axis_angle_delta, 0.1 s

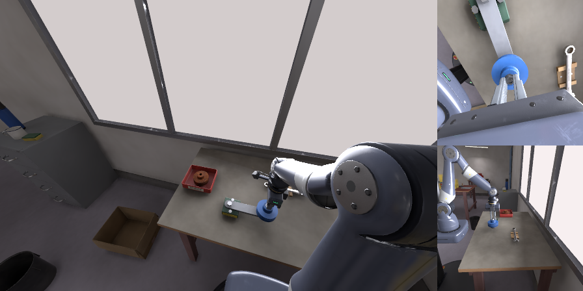R 403 55 118, 0 0 -100, 100 -2 0, 16. Base. Camera 24 176 706, 75 21 -62, 27 -96 0

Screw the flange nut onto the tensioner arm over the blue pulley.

position: -0.1 0.1 0.0; rotation: -0.01 0.00 -1.00 27.0; gripper: 0.0
base: 0.0 0.0 0.0
